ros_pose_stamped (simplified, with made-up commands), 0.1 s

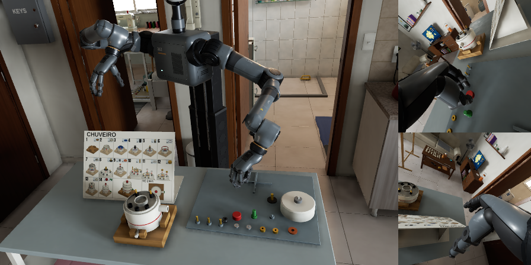R 505 24 1291, 0 0 -100, 100 0 0, 96, tips 17 -13 122, 29 106 123, 6 107 125, -18 107 121. L 374 590 977, 2 -2 -100, -93 35 -3, 22, tips 17 -27 124, 25 -66 125, 6 -66 125, -13 -40 67. Camera 1138 1142 1717, -63 -62 -48, -66 74 -8
right_pose: {position: {x: 0.5047, y: 0.0242, z: 1.2908}, orientation: {x: -0.707, y: -0.707, z: 0.000, w: 0.000}}
right_gripper: {position: 0.0960}
right_thumb: {thumb_x: 0.0169, thumb_y: -0.0126, thumb_z: 0.1220}
right_index: {index_x: 0.0291, index_y: 0.1060, index_z: 0.1235}
right_middle: {middle_x: 0.0056, middle_y: 0.1069, middle_z: 0.1246}
right_ring: {ring_x: -0.0180, ring_y: 0.1068, ring_z: 0.1211}
left_pose: {position: {x: 0.3741, y: 0.5899, z: 0.9770}, orientation: {x: -0.568, y: 0.823, z: -0.013, w: 0.003}}
left_gripper: {position: 0.0223}
left_thumb: {thumb_x: 0.0169, thumb_y: -0.0270, thumb_z: 0.1241}
left_index: {index_x: 0.0252, index_y: -0.0661, index_z: 0.1248}
left_middle: {middle_x: 0.0056, middle_y: -0.0656, middle_z: 0.1250}
left_ring: {ring_x: -0.0131, ring_y: -0.0402, ring_z: 0.0666}

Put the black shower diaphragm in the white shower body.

right_pose: {position: {x: 0.5047, y: 0.0246, z: 1.2908}, orientation: {x: -0.707, y: -0.708, z: 0.000, w: 0.000}}
left_pose: {position: {x: 0.3308, y: 0.6227, z: 0.9648}, orientation: {x: -0.600, y: 0.800, z: -0.006, w: -0.001}}
left_thumb: {thumb_x: 0.0170, thumb_y: -0.0270, thumb_z: 0.1240}
left_index: {index_x: 0.0249, index_y: -0.0662, index_z: 0.1248}
left_middle: {middle_x: 0.0056, middle_y: -0.0657, middle_z: 0.1250}
left_ring: {ring_x: -0.0131, ring_y: -0.0402, ring_z: 0.0667}
